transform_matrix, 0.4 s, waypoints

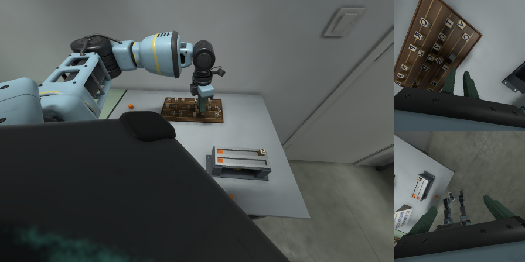R 402 -158 394, 0 0 -100, 0 -100 0, 110. L 476 380 95, 0 0 -100, -36 -93 0, 19. Base. Head 50 51. Camera 173 58 476, 41 48 -78, 76 -65 0
right matrix: 1.000 0.000 0.002 0.402 0.000 -1.000 0.002 -0.158 0.002 -0.002 -1.000 0.394; gripper: 0.110
left matrix: 0.931 -0.365 0.002 0.476 -0.365 -0.931 -0.004 0.380 0.003 0.004 -1.000 0.095; gripper: 0.019
base: 0.000 0.000 0.000
head: 0.865 0.893

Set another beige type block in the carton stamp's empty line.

right matrix: 1.000 0.001 0.001 0.402 0.001 -1.000 0.001 -0.158 0.001 -0.001 -1.000 0.394
left matrix: 0.723 -0.690 -0.003 0.476 -0.690 -0.723 0.001 0.487 -0.003 0.001 -1.000 0.062
head: 0.863 0.892
